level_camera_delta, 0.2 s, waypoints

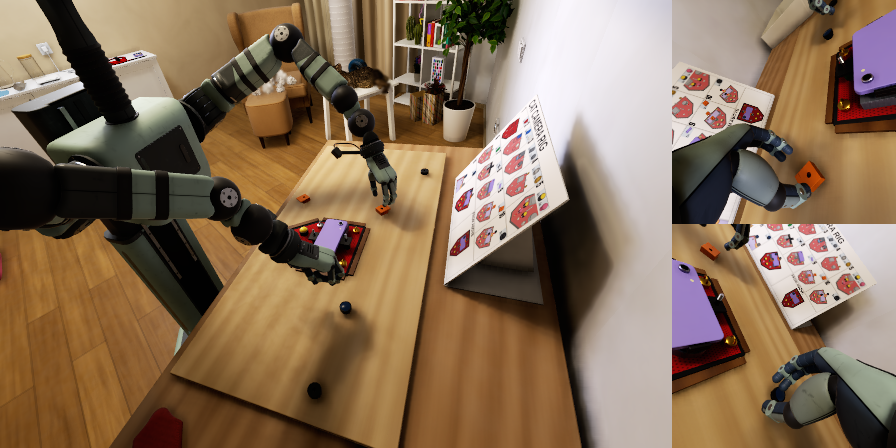R -84 512 408, 0 100 0, 100 0 1, 21, tips 12 22 105, 20 56 105, 5 57 106, -8 34 55. L 63 526 684, -1 100 0, -51 0 86, 39, tips 13 -14 104, 20 -65 106, 5 -65 105, -8 -34 56. Base. Camera 590, -8 66 75, 99 11 0

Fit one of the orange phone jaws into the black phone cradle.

R500500500500500500499t500500500i500500500m500500500r500500500 L500517500500500500499t500500500m500500500r500500500 B500500500
